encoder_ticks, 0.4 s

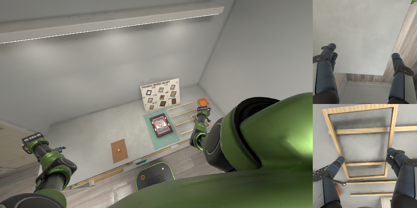R joints 46 16 56 -35 -46 -120, 399 -614 47, 0 1 -100, -5 100 1, 100, tips 0 -58 146, 12 59 147, -12 59 147. L joints 41 33 50 -27 -113 -45, 442 592 166, 0 0 -100, -100 0 0, 126, tips 0 75 145, 12 -74 147, -12 -74 147. Torso joints 845. Base. Head -20 55. Camera 102 -25 1018, 54 -20 -82, -34 -94 0
2573,2225,2689,1649,1526,684,100,0,-58,146,12,59,147,-12,59,147,2512,2419,2621,1740,764,1539,126,0,75,145,12,-74,147,-12,-74,147,845,0,0,2048,1820,2673

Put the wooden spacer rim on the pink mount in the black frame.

2480,2149,2833,1667,1412,718,85,0,-21,143,12,29,147,-12,29,147,2512,2419,2620,1740,764,1540,126,0,75,145,12,-74,147,-12,-74,147,845,0,0,2048,1820,2673
